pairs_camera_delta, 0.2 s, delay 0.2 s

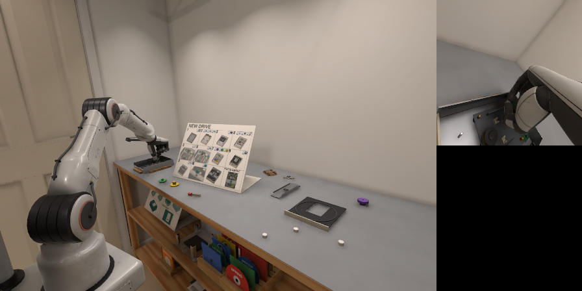R -382 86 1411, 8 88 47, 8 -48 87, 0, tips 24 51 155, 26 79 157, 9 62 95, -14 59 85, -30 58 76. Base. Camera 419, -7 -97 -23

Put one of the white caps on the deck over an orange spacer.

position x=+1 y=+0 z=-1 rotation rx=-0.3 ry=+0.0 rz=+0.2 grip=+1 thumb thumb_x=+1 thumb_y=+3 thumb_z=-2 index index_x=+1 index_y=-3 index_z=-2 middle middle_x=+0 middle_y=+0 middle_z=+0 ring ring_x=+0 ring_y=+0 ring_z=+0 little little_x=+1 little_y=+0 little_z=+0 | base forward=+0 left=+0 turn_left=+0.0
